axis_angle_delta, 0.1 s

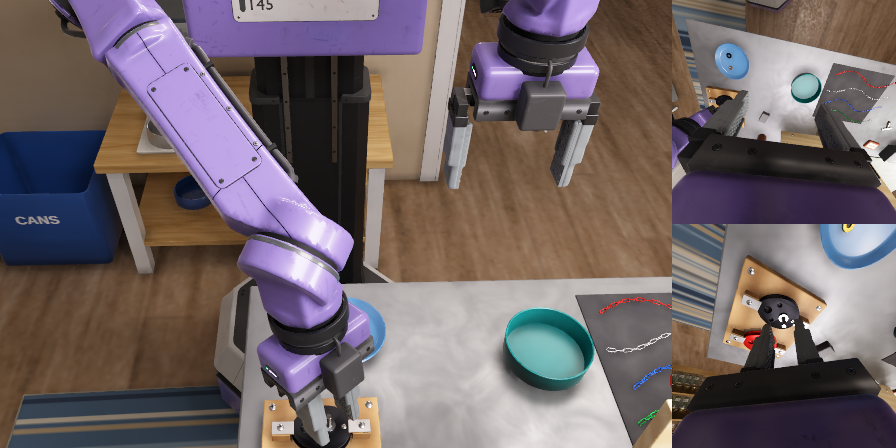R 638 20 63, 15 13 -98, -64 77 0, 30. L 488 193 251, 0 0 -100, 0 100 0, 94. Camera 951 13 642, -71 3 -70, 3 100 0

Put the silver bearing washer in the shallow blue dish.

right position: -0.1 0.1 -1.5; rotation: 0.08 -0.93 0.37 0.1
left position: 0.0 0.0 0.0
